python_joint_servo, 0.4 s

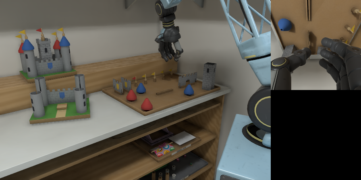R joints 10 22 -33 99 -5 52 -12, 558 -460 198, -5 -32 -95, 91 -41 9, 21, tips 0 -24 176, 30 21 178, 0 21 178, -30 20 178. Torso joints 395. Camera 115 728 455, 47 -81 -34, -87 -50 -2
arm.servo_j([0.175, 0.387, -0.579, 1.728, -0.093, 0.915, -0.217])
arm.gripper.move(0.021)
arm.move_thumb(0.000, -0.024, 0.176)
arm.move_index(0.030, 0.021, 0.178)
arm.move_middle(0.000, 0.021, 0.178)
arm.move_ring(-0.030, 0.020, 0.178)
torso.move(0.395)

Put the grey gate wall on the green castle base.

arm.servo_j([0.311, 0.428, -0.576, 1.778, -0.078, 0.776, -0.366])
arm.gripper.move(0.022)
arm.move_index(0.030, 0.022, 0.178)
